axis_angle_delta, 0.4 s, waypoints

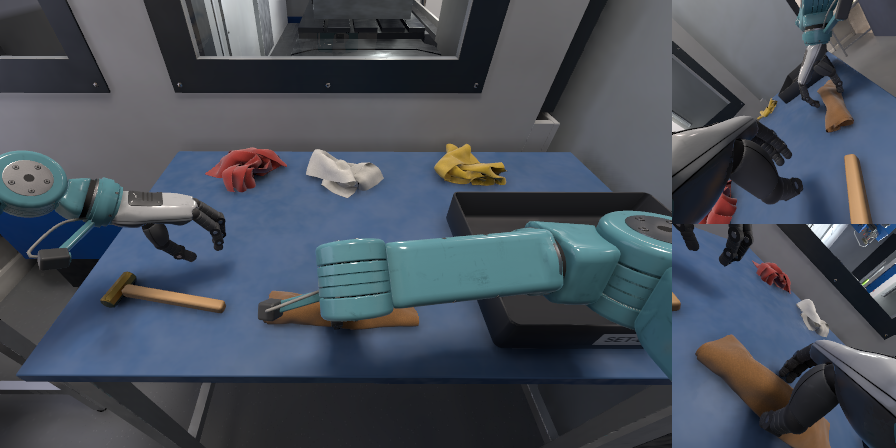R 479 -1 28, 0 0 -100, 100 0 0, 56, tips 15 11 124, 21 83 125, 4 83 126. L 548 218 77, 10 -23 -97, -41 88 -25, 30, tips 15 -24 124, 21 -69 126, 4 -69 126. Base. Head 0 43. Camera 199 0 457, 73 0 -68, 0 -100 0

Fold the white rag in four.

right position: 0.5 -0.5 3.9; rotation: 0.01 -1.00 0.02 1.8; gripper: 5.6; thumb: 0.0 0.0 0.0; index: 0.0 0.0 0.0; middle: 0.0 0.0 0.0
left position: 0.0 0.0 0.0; gripper: 3.0; thumb: 0.0 0.0 0.0; index: 0.0 0.0 0.0; middle: 0.0 0.0 0.0
base: 0.0 0.0 0.0
head: -0.1 0.0
